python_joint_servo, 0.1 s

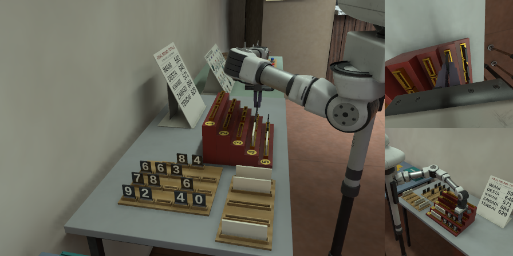R joints 39 101 102 79 77 81 -13, 372 -585 127, 0 0 -100, -98 22 0, 5. Torso joints 639. Base. Camera 627 780 664, 3 -90 -43, -100 -1 -4
arm.servo_j([0.673, 1.759, 1.773, 1.384, 1.345, 1.412, -0.226])
arm.gripper.move(0.005)
torso.move(0.639)
base.move(0.000, 0.000, 0.000)

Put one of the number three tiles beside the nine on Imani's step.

arm.servo_j([0.678, 1.748, 1.785, 1.380, 1.353, 1.408, -0.226])
arm.gripper.move(0.000)
